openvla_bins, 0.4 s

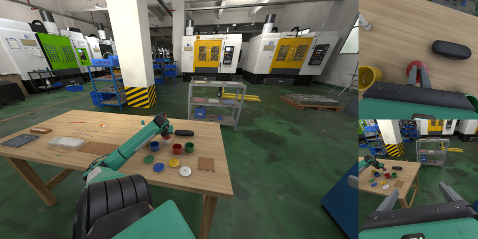R 408 114 237, -8 -11 99, 98 -18 6, 110. L -90 108 858, 5 45 89, 100 3 -7, 10. Camera 566, 0 -89 -46

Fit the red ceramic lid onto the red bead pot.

128 128 128 128 128 128 255 132 115 110 128 133 131 0
